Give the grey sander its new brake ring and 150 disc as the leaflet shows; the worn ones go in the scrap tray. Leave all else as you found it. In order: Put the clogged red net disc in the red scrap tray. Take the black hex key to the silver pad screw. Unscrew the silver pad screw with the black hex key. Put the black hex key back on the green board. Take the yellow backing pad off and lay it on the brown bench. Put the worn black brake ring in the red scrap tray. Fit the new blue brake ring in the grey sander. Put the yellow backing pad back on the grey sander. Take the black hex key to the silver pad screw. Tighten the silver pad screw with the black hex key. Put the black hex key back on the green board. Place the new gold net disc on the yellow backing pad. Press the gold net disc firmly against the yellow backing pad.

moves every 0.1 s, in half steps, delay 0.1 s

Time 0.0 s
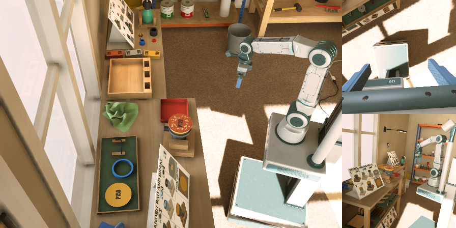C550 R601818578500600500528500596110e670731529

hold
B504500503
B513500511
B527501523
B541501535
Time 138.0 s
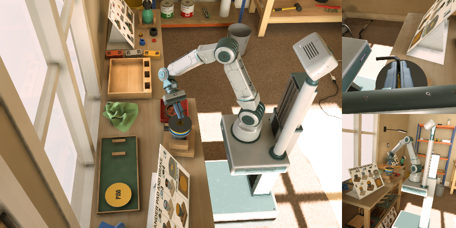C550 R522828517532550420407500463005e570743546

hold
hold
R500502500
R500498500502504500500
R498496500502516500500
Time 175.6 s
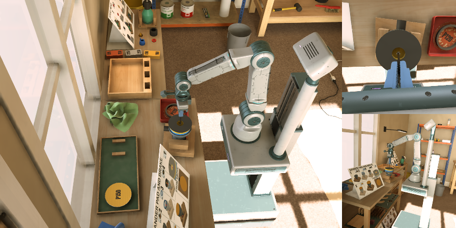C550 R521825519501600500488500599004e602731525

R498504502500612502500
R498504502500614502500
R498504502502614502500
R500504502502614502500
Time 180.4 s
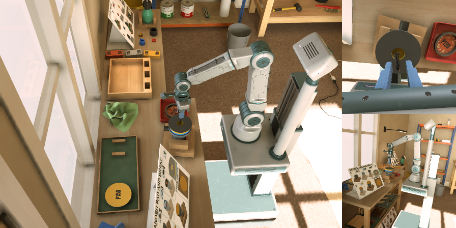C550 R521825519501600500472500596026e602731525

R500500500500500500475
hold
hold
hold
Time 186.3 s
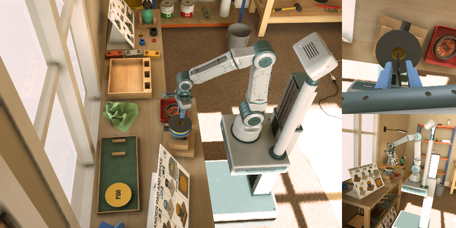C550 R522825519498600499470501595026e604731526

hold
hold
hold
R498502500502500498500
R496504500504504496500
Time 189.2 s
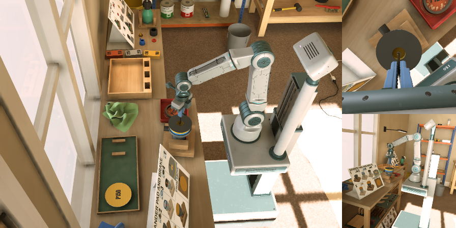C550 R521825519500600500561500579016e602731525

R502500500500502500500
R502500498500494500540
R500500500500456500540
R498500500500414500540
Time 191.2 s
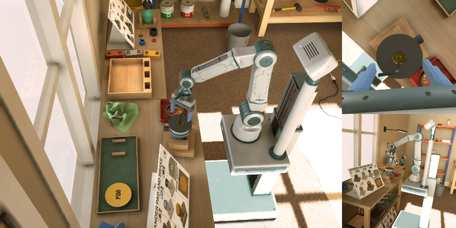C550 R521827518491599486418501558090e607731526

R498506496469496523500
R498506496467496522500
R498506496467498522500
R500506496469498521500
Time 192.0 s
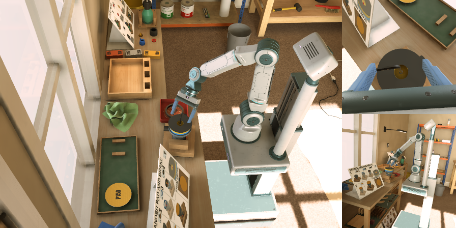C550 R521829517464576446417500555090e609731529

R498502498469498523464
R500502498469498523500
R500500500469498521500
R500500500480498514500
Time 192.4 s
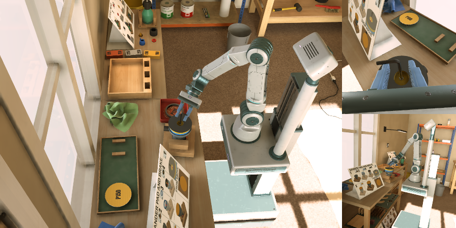C550 R521830517456559433416499554036e601731531

R500500500
hold
R500498500500500500464
R500500500
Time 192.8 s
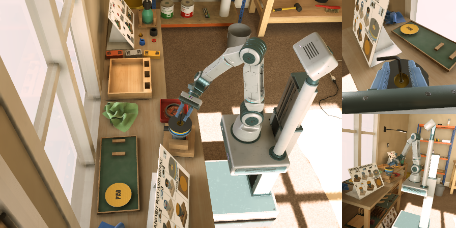C550 R521830517452547426415498553036e595732532

hold
hold
hold
hold
R500496498500500498500
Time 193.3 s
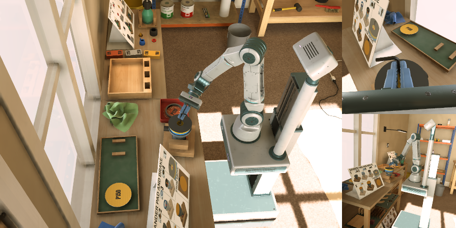C550 R520830517452547426416498554005e596732532

R500492498502500496500
R498490498503500494500
R498486500
R498468500500500496500
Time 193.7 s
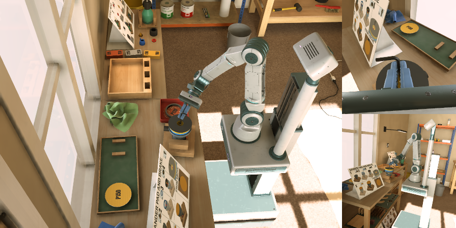C550 R520828517453550427416499554005e598732532

R494450499
R468444496499502492500
R438454493496506483500
R419472491495510475500
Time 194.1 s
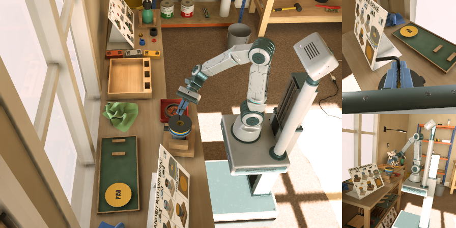C550 R518820517454551427416502554005e604731531

R419484491494512469500
R421492491494514465500
R423496491496516465500
R423498491496518465500
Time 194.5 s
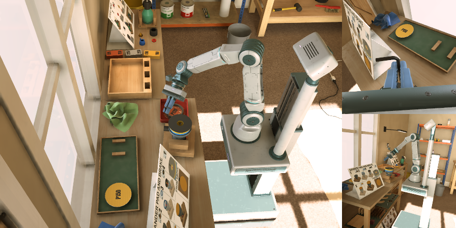C550 R500816514461558428424524560005e594733530

R423498491496518467500
R421500491496518465500
R421502491498518466500
R423504491498518468500
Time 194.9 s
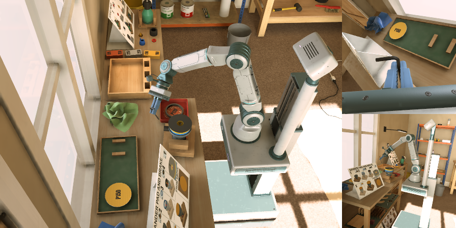C550 R484816512468565431440542568005e580736529

R423508491498520468500
R422514493500520468500
R425522491500520468500
R428532492500522468500
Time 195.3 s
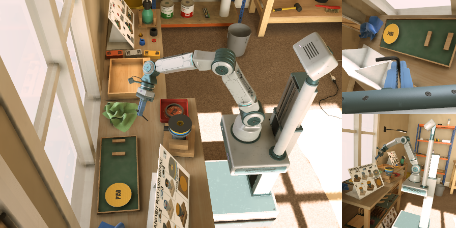C550 R470818510475571434458553573005e565743527

R436536493500526466500
R458524495493540457500
R484508498486560448500
R500498502482572444500
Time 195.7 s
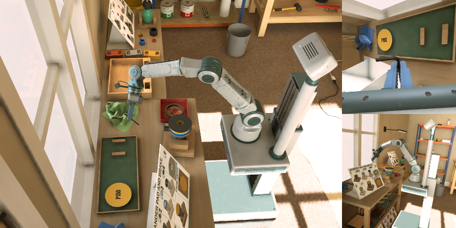C550 R458824509482576437488562578005e551753525

R502498500483574442500
R500500498481572441500
R496504500483568442500
R482524500490552450500
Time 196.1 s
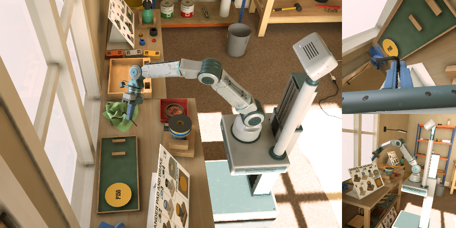C550 R458824509481575437557561555005e551754522

R462550496498536462500
R458570495504526468500
R464574496503522470500
R474574499505522470500
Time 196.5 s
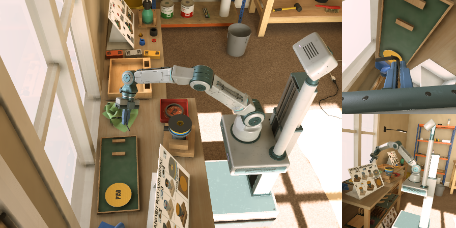C550 R451834508487579441583541537005e543762520

R478578501505524470500e455562485
R484580500505524470500
R486582498505524472500
R486582500507526473500
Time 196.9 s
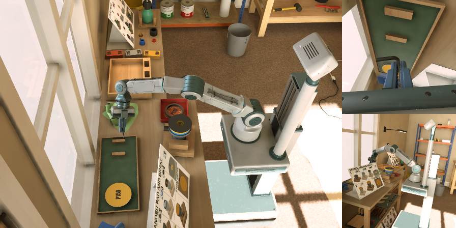C550 R447850508495583445595521523005e533774518

R488582501507526473500
R486586498507522477500
R486590498506516485500
R490576499503508492500
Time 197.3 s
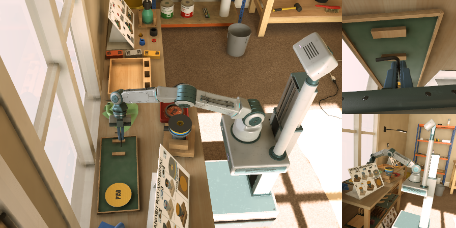C550 R444868508502586449600502508005e526788517

R498556500
R500536502
R502528502500502500519
R500514502
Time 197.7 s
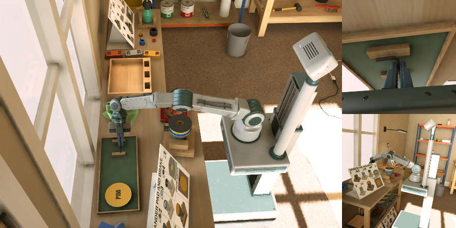C550 R444879508503586450600500506005e523796518

hold
hold
R500494504502500500506
R500462520
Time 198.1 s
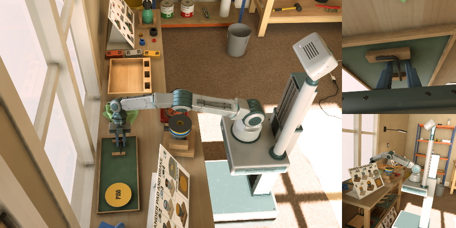C550 R444880508502586450600500505030e522797518

R498432538
R498442534
R500478514
hold
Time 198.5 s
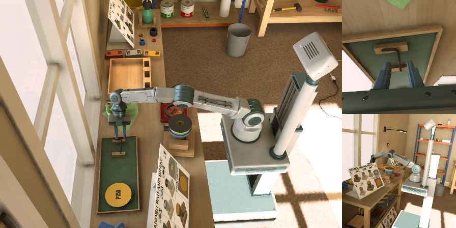C550 R443870514502587451600500505030e524792521

hold
R501458492498492504484e505486493
R500418484497482510500
R500396480496472516500
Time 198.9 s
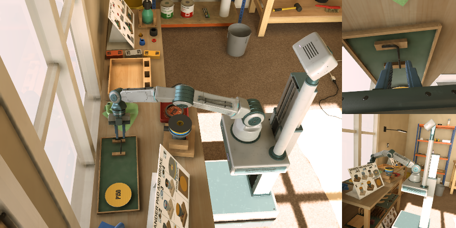C550 R443865513503586450600502508014e524792521

R502406480496468518500
R501412476496466518500
R502412468496464520500
R503416456496464520500
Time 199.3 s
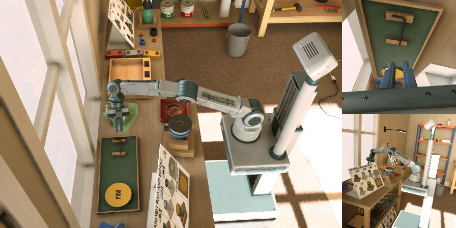C550 R443846508503586448594515530014e527784520

R502428446496464520500
R502444430496466520500
R501460418494466521500
R502474410494466521500
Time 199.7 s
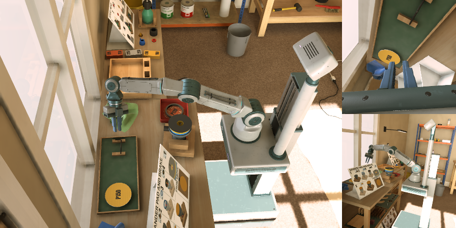C550 R444833496504585447581529551014e529780518

R503486408495466522500
R503500408495466522500
R503512408494466521500e501514456
R502528412494466521500e499520460
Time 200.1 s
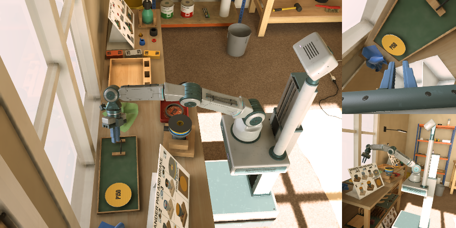C550 R445830477504583444561542567014e531780512

R501542418495466522500e496522463
R500558432495466522500
R500570446494468521500
R501584460494468521500
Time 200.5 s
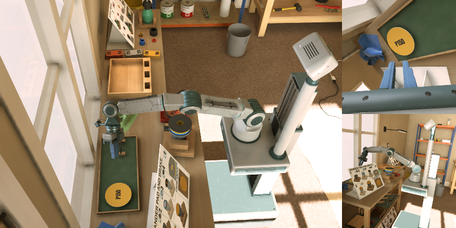C550 R445840461505582443536552577014e530784504

R501586470493468523500
R503590478495466524500
R502590482495468524500
R500596484496472520500
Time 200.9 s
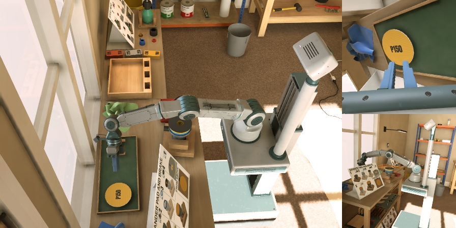C550 R445858455506580440508559580014e528790502

R500594484494480515500
R499562490497488510500
R500522496
hold
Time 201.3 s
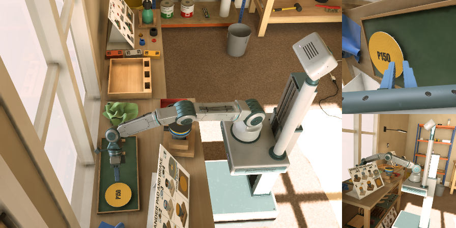C550 R445873453506579439492562578014e525798501

hold
R500514500
R502524498
R501530492
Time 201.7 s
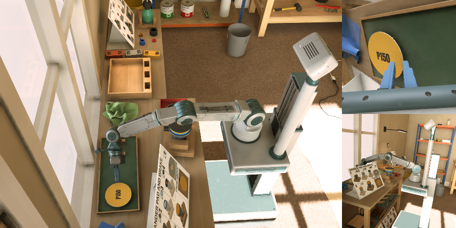C550 R445874453506579439492561579014e525799501

R502522484
R502514482
R502506484498500500500
R501498490486500498500
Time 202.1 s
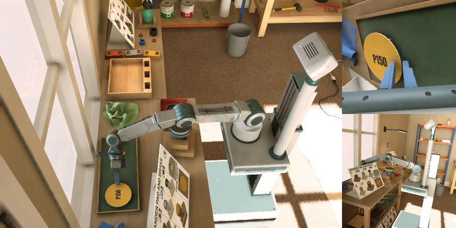C550 R446879450506579439493561579014e524802500

R500494496472500497500e491512525
R500492500464500496500
R500490498462500496500
R501486494462500496500
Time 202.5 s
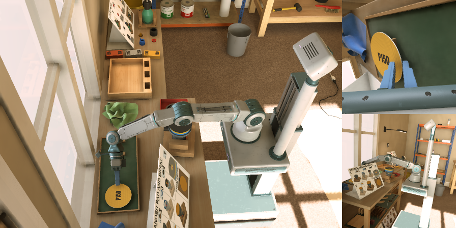C550 R446877449507566425494575566014e523804504

R501484494464500498500
R501482492464500498500
R503480492462500496495
R501482492466500496500
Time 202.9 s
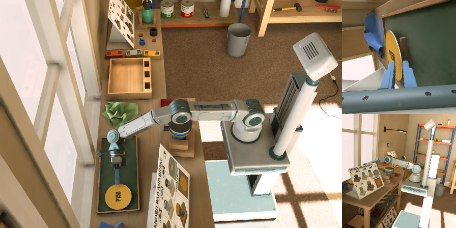C550 R446874447508545411496589544014e520809511

R501486490472500497500
R501492488484500500500
R501500490
R501500492
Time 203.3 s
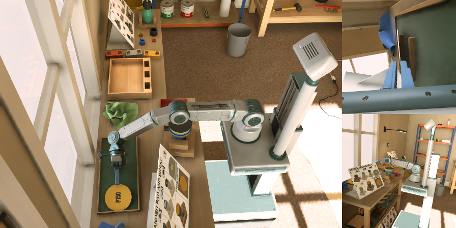C550 R446872446509530405497596529007e519814515

hold
hold
hold
R500500502500500500493
hold
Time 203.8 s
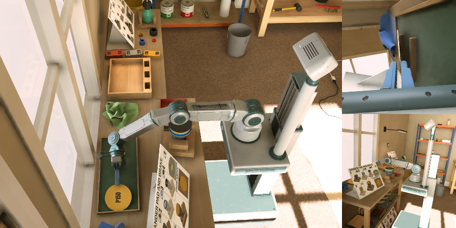C550 R446872445508530405497596529007e519814515

hold
hold
R500490500
R500470500
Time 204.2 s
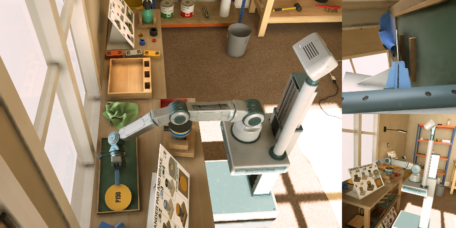C550 R446872445508530405497596529000e519814515

R500444500
R502420500
R502402500
R500392500498500500500e516434498
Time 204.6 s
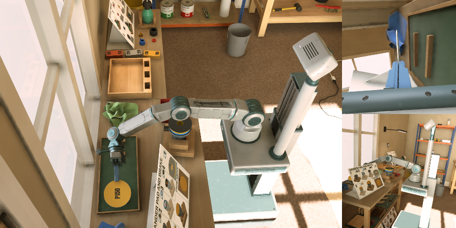C550 R446859445508530405497596529000e520807515

R499390510496502500500e518436502
R495392522494504499500
R497404546494504499500
R498420570494504499500
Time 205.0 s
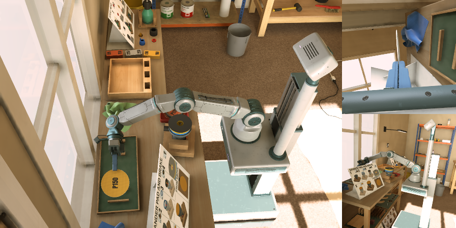C550 R445837448507527404498596527000e524793516

R510442588494504499500
R529462596494504499500
R550476594494504499500
R562486592494504499500
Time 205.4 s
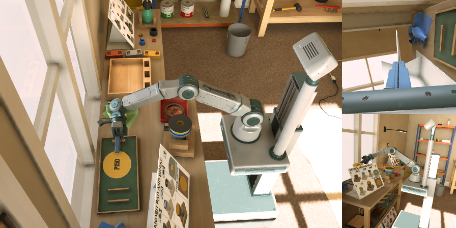C550 R449827466504523403499597523000e528782526

R568490588494502501500
R573496587494502501500e542446539
R575498585494502499500e542450535
R577498583494504499500
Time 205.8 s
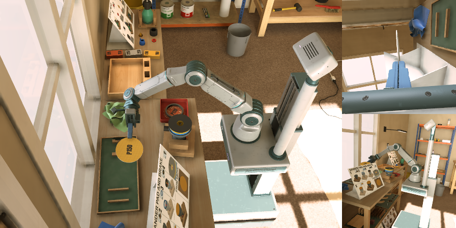C550 R463825484500519402499598519000e537769536

R577498581492504499500
R579498580492502499500
R582498576494502499500
R584498574494502499500
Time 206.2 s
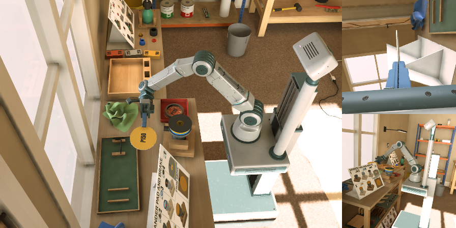C550 R478824500498514401500599514000e546760543

R586498572494502501500
R589498569492502501500
R591496567492502499500
R593496563492502499500
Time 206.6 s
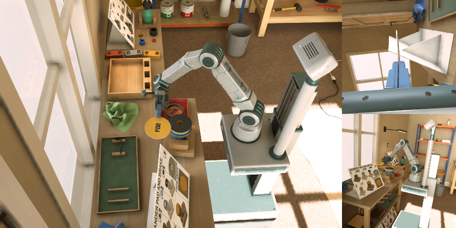C550 R496824514495509401500600509000e555754550

R593498563494502499500
R594502561494502499500
R584520556494502499500
R567548544494502499500e492520535
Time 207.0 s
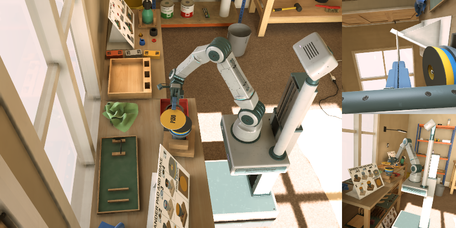C550 R515823527492505400500600505000e563750555

R545552529e478528530
R520532514498500500500
hold
hold
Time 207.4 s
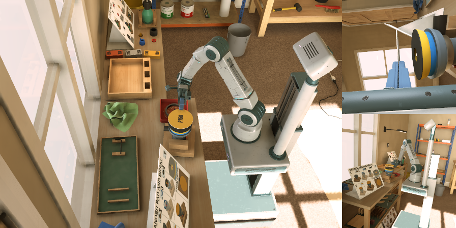C550 R522831532490502400500600502000e562753561

R498500500500498500500
R500500500
R501516506
R500542516
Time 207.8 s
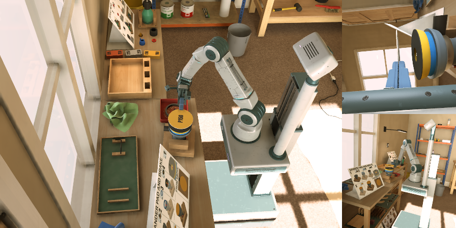C550 R522831532491502400500600502000e561753561

R498552520
R499542512
R502524502
hold
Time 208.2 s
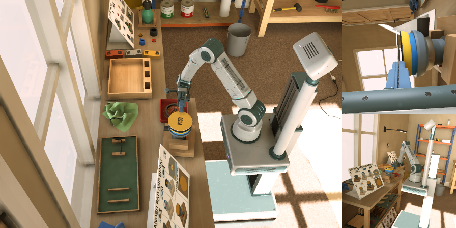C550 R522840535491502400500600502000e557759565

hold
R500500500
hold
R500500500500500500514
R500500500500500500512
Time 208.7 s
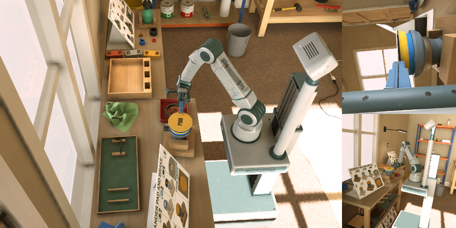C550 R522841535491502400500600502000e556760566

hold
hold
R501500510
R503500527
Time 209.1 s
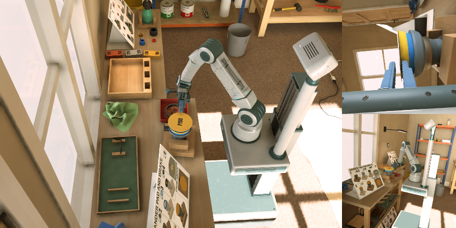C550 R522841535491502400500600502012e556760566

R502494532e516502522
R502486518e522494519
R500484496e520488504
R499492476
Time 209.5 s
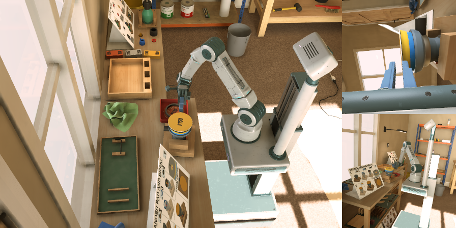C550 R523839540491502400500600502012e559760569

R495498471
R496500479
R499494492
R502482502
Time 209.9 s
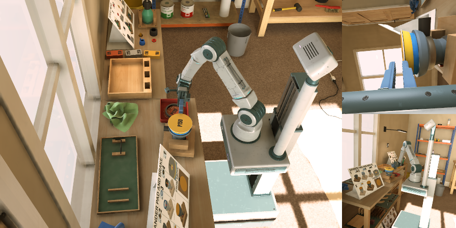C550 R522839535491502400500600502012e559759568

R502470498
R502464482
R499468476
R500482484
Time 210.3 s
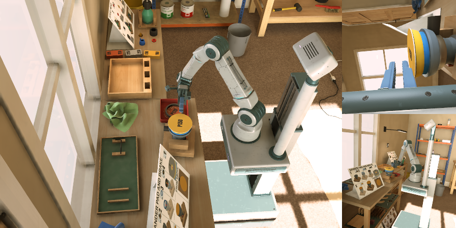C550 R523833533491502400500600502012e562755565

hold
hold
hold
R498504486514500500488
